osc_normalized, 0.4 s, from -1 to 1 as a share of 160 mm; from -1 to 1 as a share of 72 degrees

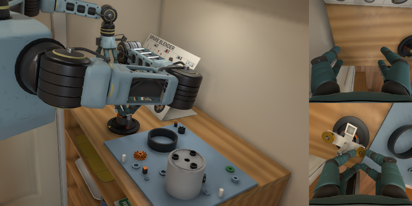R 438 -46 96, 0 0 -100, 14 -99 0, 17, tips 19 -16 130, 19 17 131, -19 6 128, -19 -6 128. L 584 234 160, 0 0 -100, -31 -95 1, 91, tips 18 53 131, 19 -54 131, -19 -53 131, -19 53 131. Base. Camera -208 -672 577, 71 55 -44, 65 -75 10

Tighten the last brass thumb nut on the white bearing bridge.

[0.016, -0.039, 0.000, -0.001, 0.000, 0.253, 0.96, -0.004, -0.041, 0.015, 0.000, 0.063, 0.025, 0.000, 0.026, 0.010, 0.000, -0.017, 0.010, 0.000, 0.000, 0.000, 0.000, 0.000, 0.000, -0.63, 0.000, 0.000, 0.000, 0.000, 0.000, 0.000, 0.000, 0.000, 0.000, 0.000, 0.000, 0.000, 0.000, 0.000, 0.000]
